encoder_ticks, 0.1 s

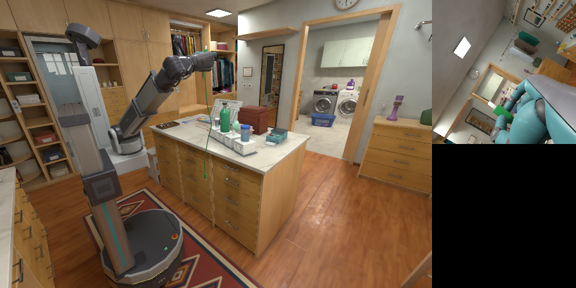R joints 78 122 180 100 -88 40, 371 -459 1544, 58 78 22, 80 -60 0, 0, tips 20 37 104, 19 60 104, 7 33 70, -8 29 64, -17 31 56. Torso joints 631. Base. Camera -150 -1196 1475, 56 73 -39, 79 -62 -3
2931,3438,180,3187,1052,2504,0,20,37,104,19,60,104,7,33,70,-8,29,64,-17,31,56,631,0,0,2048

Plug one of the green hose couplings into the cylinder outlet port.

2931,3432,176,3187,1051,2499,0,22,50,95,21,49,98,7,33,70,-8,30,62,-16,31,57,659,0,0,2048
